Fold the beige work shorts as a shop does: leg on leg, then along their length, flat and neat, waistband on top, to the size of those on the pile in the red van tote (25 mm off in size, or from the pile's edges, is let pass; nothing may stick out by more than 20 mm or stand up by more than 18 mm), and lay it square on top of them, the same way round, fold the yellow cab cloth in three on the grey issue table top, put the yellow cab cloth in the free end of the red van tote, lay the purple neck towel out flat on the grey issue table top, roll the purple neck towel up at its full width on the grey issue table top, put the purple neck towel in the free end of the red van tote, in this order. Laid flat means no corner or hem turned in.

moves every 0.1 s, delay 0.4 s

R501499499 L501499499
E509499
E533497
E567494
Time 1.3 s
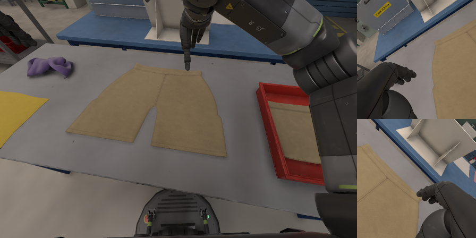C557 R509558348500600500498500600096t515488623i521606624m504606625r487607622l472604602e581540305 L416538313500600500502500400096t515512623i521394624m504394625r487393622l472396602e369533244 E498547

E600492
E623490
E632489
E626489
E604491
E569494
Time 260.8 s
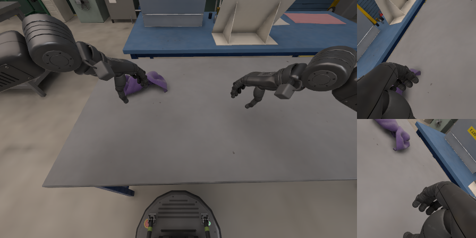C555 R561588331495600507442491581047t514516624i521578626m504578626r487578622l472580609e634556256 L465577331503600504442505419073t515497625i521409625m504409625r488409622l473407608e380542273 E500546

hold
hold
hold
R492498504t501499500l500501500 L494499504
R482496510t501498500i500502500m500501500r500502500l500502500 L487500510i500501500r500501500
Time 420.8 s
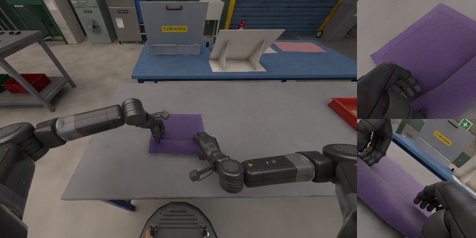C550 R524632319485592537481460590063t515508624i521586626m503586625r487587622l473588609e615585280 L481630330515594470480473406031t515476624i521430625m504430625r487429622l473428609e395576291 E500546

L500496491509500500500i500497500m500497500r500498500l500497500
L500497489509500500500t500505500i500495500m500495500r500495500l500495500
L500497489509500500500t500503500i500498500m500498500r500498500l500498500
L500498489509500500500t500506500i500495500m500495500r500494500l500495500
L500499489509500500500t500502500i500498500m500498500r500498500l500498500
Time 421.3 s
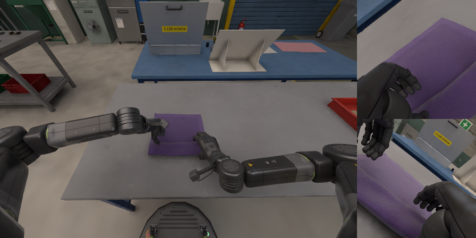C550 R524632319485592537481460590063t515508624i521586626m504586625r487587622l473588609e615585280 L481626328515598488480491402041t515481624i521425625m504425625r487425622l473423609e392577288 E500546

L500501487512500500500t500505500i500494500m500495500r500495500l500496500
L500502487514500500500t500502500i500498500m500498500r500498500l500498500e497510491
L500505487516500500500t500506500i500495500m500494500r500494500l501497500e497514490
L500507489516500500500t500502500i500499500m500498500r500498500l500498500e498516489
L500510492516500500500t500504500i500497500m500497500r500497500l500497500e499520487
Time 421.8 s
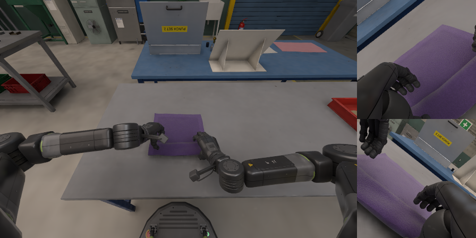C550 R524632319485592537481460590063t515508624i521586626m503586625r487587622l473588609e615585280 L481626324515599504481507402052t515487624i521420625m504420625r487419622l472417609e390580284 E500546

L500511495516500500500l500497500e500519487
L500511498514500500500l500498500
L501508499511500500500
L501505500
hold
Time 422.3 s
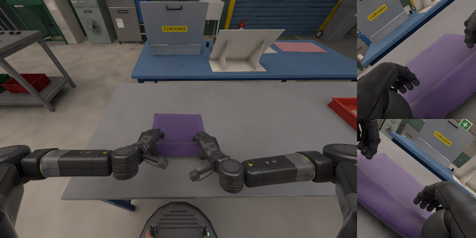C550 R524632319485592537481460590063t515508624i521586626m503586625r487587622l473588609e615585280 L481630320515594530481532407062t515492624i521415625m504415625r487414622l472412609e389588279 E500546

hold
L500499499
hold
R500496499501499500500
R501490498501497501500
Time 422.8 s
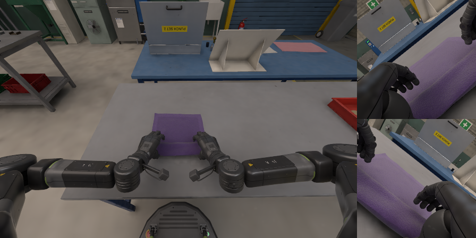C550 R524632319485592537481460590063t515508624i521586626m503586625r487587622l473588609e615585280 L481632320515591538481541411064t515493624i521415625m504414625r487414622l472411609e389591276 E500546

R503483497502494502500
R504478497503491503500
R505479498504488503500
R506485499505486504500
R507492500505485505500e523480475
R508495500506485505500
R508495501506484505500
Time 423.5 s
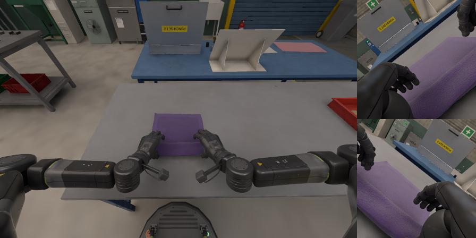C550 R525625318478589539472456585063t515508624i521586626m504586625r487587622l473588609e621579275 L481632320515591538481541411064t515493624i521415625m504414625r487414622l472411609e389591276 E500546

R508495502505484504500
R509495503505484504500
R509495504505484505500
R509497503505485505500
R508498503504487504500
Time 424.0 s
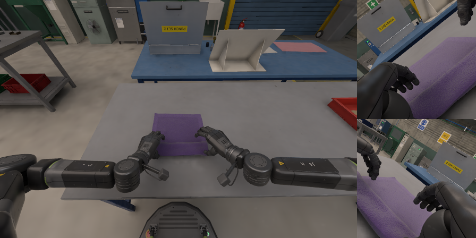C550 R528622319462584539456446572063t515508624i521586626m504586625r487587622l473588609e630572263 L481632320515591538481541411064t515493624i521415625m504414625r487414622l472411609e389591276 E500546

R505497502504489504500
R503498503503490502500
R500500502502492501500
R500499503502494501500
R506499503502496501500e489542471
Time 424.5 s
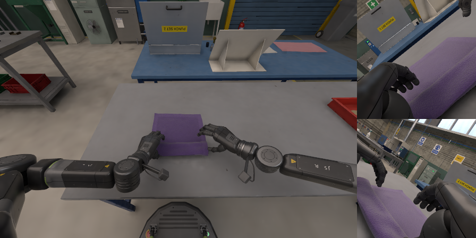C550 R531620320447577535445437555063t515508624i521586626m504586625r487587622l473588609e634573253 L481632320515591538481541411064t515493624i521415625m504414625r487414622l472411609e389591276 E500546

R509499503502497501500e490533475
R508499503502496501500
R505498503502495502500
R506498505503492503500
R509499507504489503500
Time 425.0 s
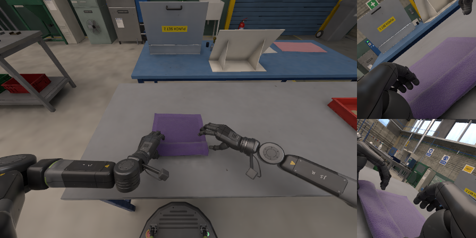C550 R533620321443576531440435548063t515508624i521586626m504586625r487587622l473588609e630589242 L481632320515591538481541411064t515493624i521415625m504414625r487414622l472411609e389591276 E500546

R512499509505486504500
R514498511505485504500
R515498512505484505500
R514499513505484505500
R512500511505486504500
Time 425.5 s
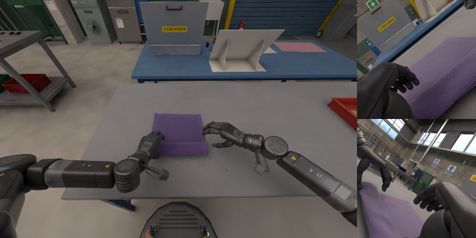C550 R537620323435572526437430535063t515508624i521586626m504586625r487587622l473588609e625600239 L481632320515591538481541411064t515493624i521415625m504414625r487414622l472411609e389591276 E500546

R510500509504489503500
R506499505502493501500
hold
hold
hold
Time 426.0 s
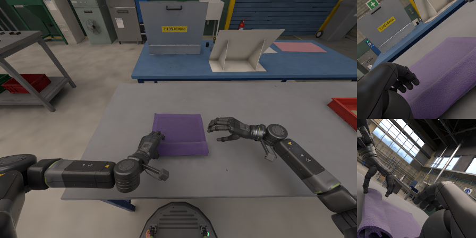C550 R543619328425564515437424513063t515508624i521586626m504586625r487587622l473588609e618606248 L481632320515591538481541411064t515493624i521415625m504414625r487414622l472411609e389591276 E500546

hold
hold
hold
R499500500
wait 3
R498498500498502499500t500501500i500501500r500499500l500499500 L499498499i500499500m500499500r500499500
R497498501496505498500t500502500i500499500m500498500r500498500l500498500 L499497499499500500500t500501500i500498500m500498500r500498500l500499500
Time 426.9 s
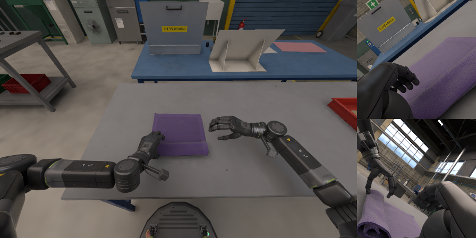C550 R544619329425564514437424511063t515508624i521586626m504586625r487587622l473588609e617606250 L481632320515591538481541411064t515493624i521415625m504414625r487414622l472411609e389591276 E500546

R495499501494509495500t501504500i500500499m500499500 L500495498498500500500
R493499502492511493500t501508500i500497500m501498500r500497500l500498500 L500494498497500500500t500501500l500499500
R492499502490513493500t500502500i500497500m500498500l500498500 L500493498497500500500i500499500
R492499503490513493500t500502500r500497500l500497500 L499493499497500500500i499500500
R491499502490513493500t500506500i500496500m500497500 L499493501496500500500
R491499503491513493500t500502500i500496500m500496500r500496500l500497500 L499493502495500500500t500497500i500503500m500503500r500502500l500502500
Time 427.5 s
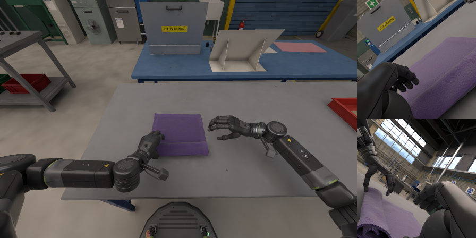C550 R543619329429568516435427521059t515511624i521585625m504585625r488585622l473586609e620603248 L481631320515592537481539410066t515493624i521413625m504413625r487412622l472410609e389591277 E500546

R490500503491513493500t500502500i500498500m500498500r500497500e511479508 L499494504493500500500t500495500i500502500m500501500r500503500l500503500
R490501503490513493500t500506499i500496499m500497499r500496500l500497500e509478512 L499493506492500500500t500497500i500502500m500502500r500501500l500500499
R490502503490513493500t500499500i500499500m500499500 L499493508492500500500t500498500i500501500r500504500l500501499
R491501503491512494500t500503500i500497500m500498500 L500493508492500500500t500494500i500504500m500502500l499500499
R493500502494508496500t500498500i500499500m500498500e505479514 L500495505t500499500i500501500m501500500l499498499
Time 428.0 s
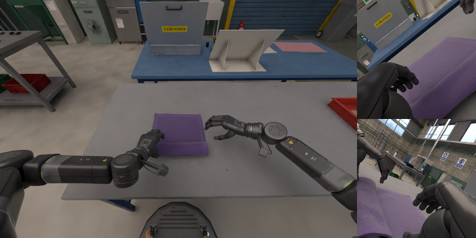C550 R539620331441579517434441546048t515516624i521580626m504580626r488580622l473582609e627593250 L481628319515594530481533408064t515492624i521414625m504414625r487413622l473413610e389588279 E500546

Rt500499500i500499500e505477512 Lt500495500i500503500m500502500l499497498
Re506475511 L500499500t500501500i500501500m500503500l499497498
Re505477509
R500500500e504478510 Lm500501500
Re503479509
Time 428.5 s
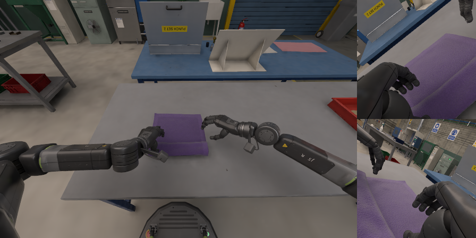C550 R536621332452586515439454564044t515518624i521577625m504577625r488577622l473580609e629583256 L481626322515597519480522404056t515487624i521417625m504415626r487417622l473418611e389584281 E500546

Re502480509
Re501480509
Re501481508
Re500481509
Re500482508
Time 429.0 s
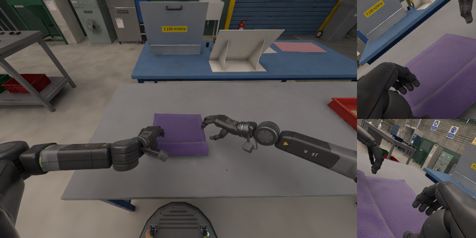C550 R536621332452586515439454565044t515517624i521577625m504577625r488577622l473580609e631573261 L481626322515597520480522404055t515488624i521418625m504418626r487417622l473419611e389584282 E500546

hold
Re499485507
hold
hold
hold
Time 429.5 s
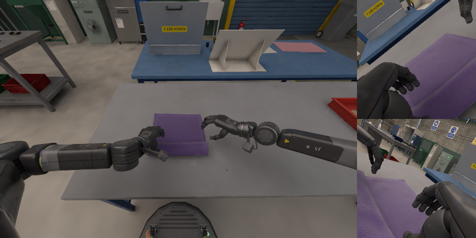C550 R536621332452586516439454565044t515517624i521577625m504577625r488577622l473580609e631564265 L481626322515597520480522405055t515488624i521418625m504418626r487417622l473419611e389584282 E500546

hold
Re499493503
hold
hold
hold
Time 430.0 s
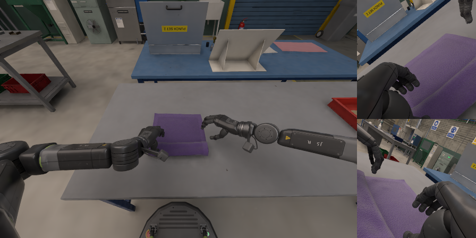C550 R536621332452586516439454565044t515517624i521577625m504577625r488577622l473580609e631562266 L481626322515597520480522405055t515488624i521418625m504418626r487417622l473419611e389584282 E500546

hold
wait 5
R497500500498503499500t500501500i500499500r500498500l500498500e498489507 L499499502498500500500t500498500i500501500m500501500r500503500l499496498
R493501502495507496500t500506500i500497500m500499500e491479518 L499498506495500500500t500493500i500503500m500502500l499499498
R490502504492511493500t500503500i500496500m500496500r500497500l500497500e485470527 L499497510493500500500t500496500i500505500m500505500r500505500l499495498
R489505504489514491500t500503500i500498500m500499500l500497500e480465532 L500498511493500500500t500497500i500502500m500502500l499502498
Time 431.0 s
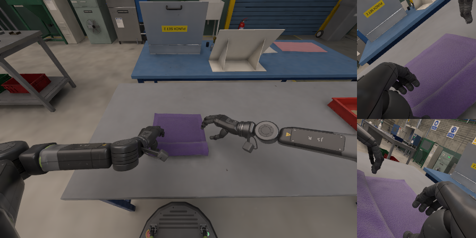C550 R536621332452586515439454565044t515517624i521577625m504577625r488577622l473580609e630560267 L481626322515597520480522405055t515488624i521418625m504418626r487417622l473419611e389584281 E500546

R490506504489514491500i500498500m500499500r500498500l500499500 L499499512494500499500t501493499i500504499m500503499r500505500l500506499
R489504505490513493500t500499500r500497500l500497500 L499499513494500499500t500497500i500504500m500504500l500502500
R488503505491512493500t500504500i500497500m500498500r500496500l500496500e475479527 L499500514495500500500t500497500i500504500m500505500r500505500l500504500e503491507
R487503505491512493500t500501500i500498500r500498500l500499500e474485526 L500500515495500500500i500504500m500505500l500504500
R487504504491512493500t500504500i500495500m500495500r500496500l500496500e476490523 L500502515495500500500t500497500i500504500m500505500r500505500l500504500
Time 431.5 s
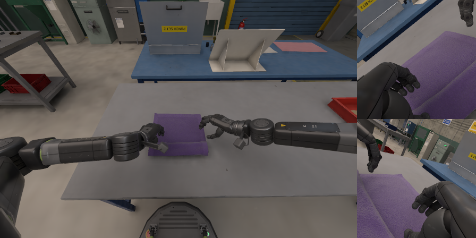C550 R533623334460591512446466577038t515521624i521573625m504575625r488574622l473576609e624548278 L481626325515598511481514403046t515483624i521422625m504422626r487423622l472418609e390581284 E500546

R488504504491512493500t500503500e475493522 L500502515495500500500t500497500i500504500m500505500l500504500
R489504504491512493500t500504500i500495500m500495500r500496500l500496500e476496520 L500502514495500500500t500497500i500504500m500505500r500505500l500504500
R490504504491512493500t500504500m500495500r500497500l500497500e478499518 L500502512495500500500t500497500i500504500m500504500l500504500
R492504503491512493500t500504500i500496500m500495500r500496500l500496500e480501516 L500502509495500500500t500497500i500504500m500505500r500504500l500505500
R494505501491512494500t500501500i500499500m500498500e484503513 L500503506495500500500t500497500i501504500l500505500
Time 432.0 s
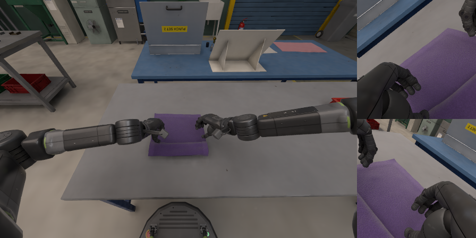C550 R528626336473596504460485591031t515524624i521569625m504571625r488569622l472572609e612542290 L481627333515599502480505402034t515478624i521429625m504429625r487430622l472425609e392578287 E500546

R496505501493509495500t500504499i500497499e487505510 L500503504496500500500t500497500i501504500m500503500r500502500l500505500
R498506500496505497500t499501500i500499500m500498500 L500504501t500496500i500503500
R500508500498501499500t500501500i500499500m500499500l500499500 L500507499498500500500r500501500
R500510499499500500500t500505499i500497500m500498500 L500509499m500501500
R500510499499500500500t500499500i500501500m500500501r500499500 L500510499499500500500t500494498i500503499m500503499r500501500
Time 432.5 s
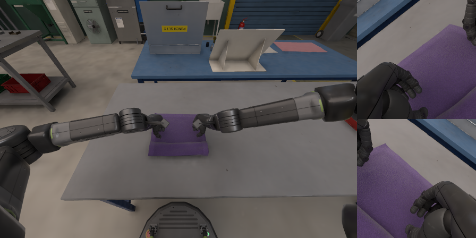C550 R524628337483598494479503598021t516529624i521564625m504565625r488564622l472566609e604542297 L481628337515599493480496402023t515474624i521435625m504436625r487435622l472432609e394576289 E500546

R500511499499500500500t500503500i500499500m500499500 L500512499499500500500t499500500i500499500m500501500
R500510499499500500500t500499501i500501500m500499500 L500511499t500497500i500501500m500501500
R500508499499500500500t500502500i500498500 L500508500499500500500t500494499i500503500m500501500
R500504499t500499500i500501500 L500505499t500500501i500500501m500499500
Ri500501500
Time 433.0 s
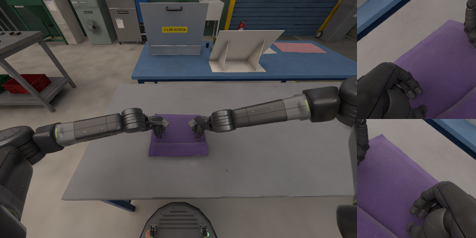C550 R524633338485598491481507598016t515532624i521562625m504564626r488563622l472565609e602546298 L481633338515598490480493402014t516468623i521438625m504439625r487437622l472435609e395579289 E500546

Li500498500
hold
Lr500500499
hold
hold
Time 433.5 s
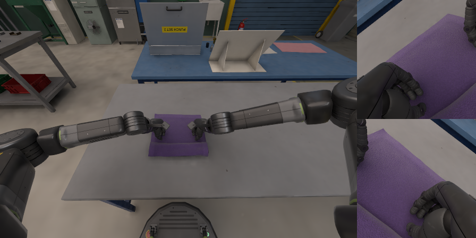C550 R524636338485598489481508598016t515532624i521562625m504563625r488563622l472565609e602547299 L481636338515598489480492402015t515468625i521438626m504438625r487437622l472435609e395580289 E500546

R501499499
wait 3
R500499498t500499500i500501500m500501500r500501500l500501500 L500499499t500502499i500499500m500499500r500499501l500499500
Rt500496500i500503500m500504500r500504500l500503500 L500499498t500503499i500498500m500497500r500498501l500498500
R500499496i500503500 L500499497t500504500i500497500m500496500r500497500l500497500
R500499496501500500500i500503500r500503500l500503500 L500499496501500500500i500497500r500497500
R500499495t500496500i500504500m500503500r500504500l500504500 L500499495t500504500i500496500m500496500r500495500l500496500
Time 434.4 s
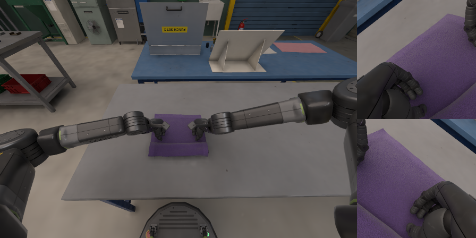C550 R524636337485598489481508598016t515531624i521563625m504563625r488563622l472565609e602547299 L481636338515598489480492402016t515469625i521437625m504438625r487437621l472434609e395580289 E500546

R500499495501500500500m500503500 L500499495501500500500t500503500r500497500
R500499496501500500500t500495500i500505500m500506500r500505500l500505500 L500499495501500500500t500505500i500495500m500495500r500495500l500495500
R500500496501500500500t500497500i500503500m500504500r500503500l500503500 L500499496t500503500i500497500m500497500r500497500l500497500
R500499496501500500500t500495500i500505500m500505500r500505500l500505500 L500500496501500500500t500505500i500495500m500495500r500495500l500495500
R500499495501500500500t500497500i500503500r500503500l500503500 L500499496501500500500t500503500i500498500m500497500r500498500l500498500
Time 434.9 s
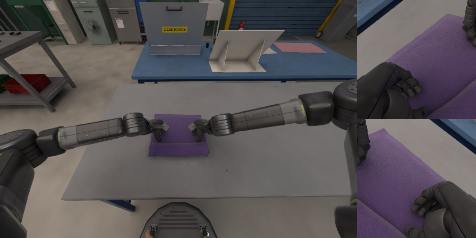C550 R524636336485598490481507598027t515526624i521568625m504568625r488569622l472571609e603548298 L481636336515598490480493402027t515474624i521432625m504432625r487431622l472430609e394580288 E500546

R500499495501500500500t500494500i500505500m500506500r500505500l500505500 L500499495501500500500t500506500i500495500m500495500r500495500l500495500
R500500495t500497500i500502500m500503500r500502500l500502500 L500499495501500500500t500503500i500497500r500497500l500498500
R500499496501500500500t500494500i500505500m500505500r500505500l500505500 L501500496t500506500i500494500m500494500r500494500l500494500
R500499496t500497500i500502500r500503500l500503500e501499500 L501499496t500503500i500498500m500498500r500498500l500498500
R500499496t500494500i500506500m500507500r500506500l501506500e501499500 L501499496t500506500i500494500m500494500r500494500l500494500
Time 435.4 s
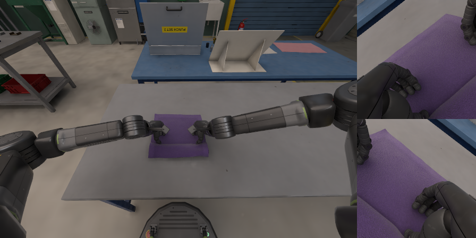C550 R524636334485599492481505598040t515520624i521574625m504575625r488575622l472577610e603549298 L481636335515598492480495402039t515480624i521427625m504426625r487426622l472424610e394581287 E500546

R500500496t500497500i500502500m500502500r500502500l501502500e501500500 L500499495501500500500t500503500i500498500m500497501r501497500l501498500
R500499496501500500500t500494500i500506500m500505500r500505500l500504500e500500500 L500499495t500507500i500494500m500492501r501492500l501494500
R500499495t500497500i500502500m500503500r500502500l500501500 Lt500502500i500498500m500495500r500497500l500499500
Rt500493500i500505500m500506500r500505500l500504500 L500499497t500505500i500495500m500493500r500496500l500497500
R500499497i500503500m500505500 L500499497t500504500m500494500l500497499
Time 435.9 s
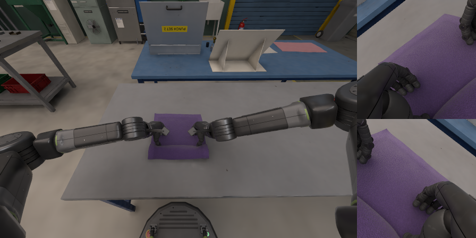C550 R524636333485599493481504598052t515514624i521581625m504582625r488581622l473584610e604549297 L481636333515599493480496402052t515486624i521420625m504420625r487419622l472417610e393581287 E500546

Rt500494500 Lt500505500
Lt500504500
Rl500501499
Rt499499500l500500499 Lm501499500
hold
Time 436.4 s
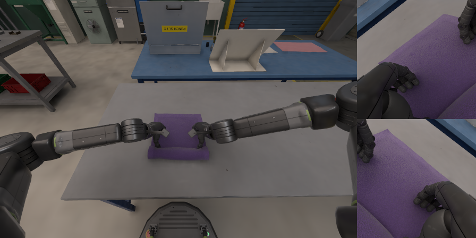C550 R524636331485599494481504598065t515507624i521586625m504587625r488586622l472588610e604549297 L481636331515599493480496402064t515492624i521414625m504412625r488413622l473412609e393581286 E500546

R501500499t499500501m501500501 L500500499m501500500
Rt499501501l500501499e500499499 L500501499e501496499
R500501499e498497499 Lm500501500e502492497
R500500499t500502500i500498500r500496500l499501499e496495499 Lt499500500e503489496
Rt500507499i500495500m499498499r500495500l499500498e496495499 Lm499501500e503489495
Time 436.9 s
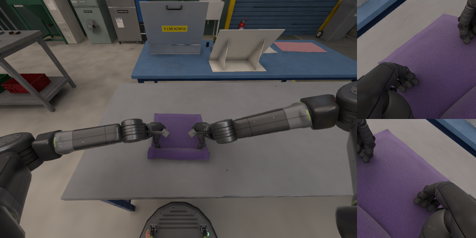C550 R524636331485599494481504598066t515505624i521586625m504588625r488586622l473585610e604549297 L481636331515599493480496402066t515494624i521414625m505412625r488413622l472411609e393581286 E500546

Rt500511499i500493500m499497499e496494499 L500500499e503489495
R500500499t500510499i500494500m500496500r500496500l499499498e496494499 Lt499500500m499501501e503489495
R500499499i500494500m500495500r500494500l499496499e496495499 L500499499t500499500e503491496
Rm500494500r500493500l500494500e498496499 Le502493498
Rt500490500i500508500m500502500r500507500l500507500
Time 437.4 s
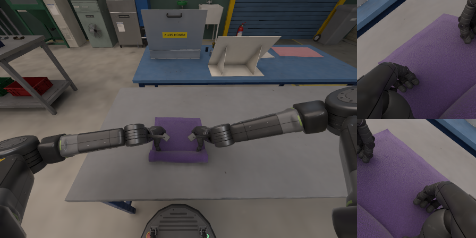C549 R524644334485599494481504598056t515513624i521581625m504586625r488582622l473582610e603554300 L481644334515599493480496402065t515493624i521414625m504413625r488413622l472411609e394584287 E500546

R500499499m500506500l501508501 Lm500501500
Rm500507500
Rm500505501r500505500l500502500
Rm500503501
Rt499498500
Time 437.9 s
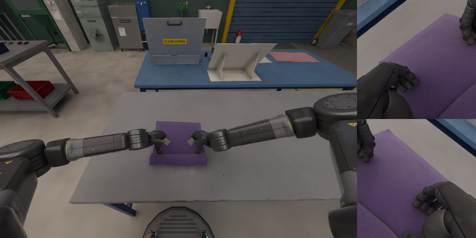C548 R524648335485599494481504598057t515511624i521583625m504583625r488583622l472586609e601557301 L481648336515599493480496402064t515492624i521414625m504414626r488413622l472411609e395586288 E500546

hold
Rr500500499
Rm499500500r500499500 Lm500501499
R500497501t500500501
R500493501t500501500i500499500m500498500r500498500l500499500
R500488501500500501500t500506500i500497500m500499500r500494500l500495500
R500483498t500510499i500495500m501498499 Lm500499500
R500478492502500500500t501513499i500493500m500497499r500495500l500496500
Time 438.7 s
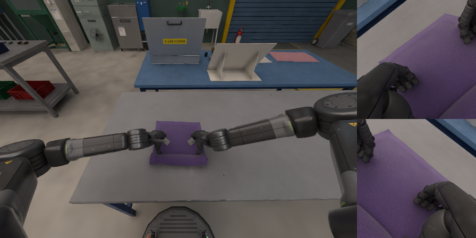C548 R524648336485599494481504598063t515508624i521585625m504587625r488587622l473588609e602557301 L481648336515599493480496402063t515492624i521414625m504415625r488413622l472411609e395586288 E500546

R500477487504500500500t500498500i500499500m500497500r500501500l500502500e507489495 Lm500499501r499500500
R500482481505500500500i500502500
R500489479505500500500t499494500i500501500m500497500r500501500l500500499
R500495474505500500500t500499500m500498500
R500497471505500500500t500502500i500498500m500497500r500497500l500498500
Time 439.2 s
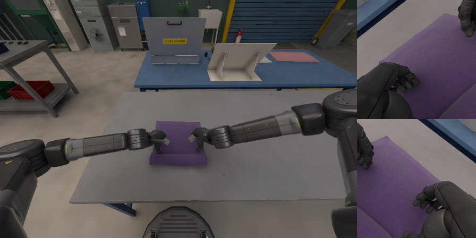C548 R524640334485599496481501598048t516518624i521579625m504584625r488581622l472583610e604553299 L481648336515599493480496402063t515492624i521414625m504414625r488413622l472411609e395586288 E500546

R500498470505500500500t500505500i500498500m500499500l500499500e505510497 Lr501500500
R500499473506499500500t500501500i500499500r500499500l500498500
R500502477509499500500t500502500i500499500m500499500r500499500l500499500
R500505481512500500500t500499500m500500501l500499500e502531495
R500509484514500500500t500502500i500499500m500499500e503541491
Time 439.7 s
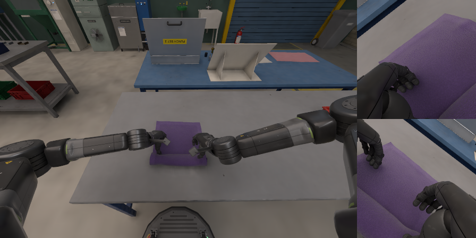C548 R524637322484599504482493598051t515514624i521580625m504580625r488580622l473583609e607557297 L481648336515599493480496402063t515492624i521414625m504414625r487414622l472411609e395586288 E500546

R500512487514500500500t500500501l500499500e502543489
R500512491513500500500t500502500i500499500r500498500l500499500
R500512494510500500500t500506500i500497500m500498500r500497500l500498500
R499511497507500500500t500502500m500497500l500498500
R500511498505500500500t500503500m500499500r500498500l500498500e499517494
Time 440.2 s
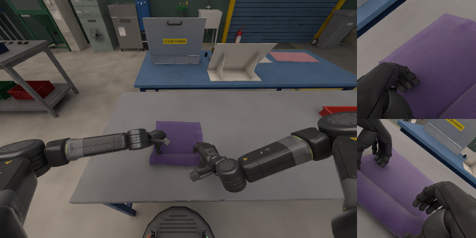C548 R524640314485596523481474595048t515516624i521579625m504579625r488579622l473581609e608571294 L481648336515599493480496402063t515492624i521414625m504414625r488413622l472411609e395586288 E500546

R500509498504500500500t500499500
R501506498m500498500
R500502499i500499500
R500501500 Lm500499499
hold
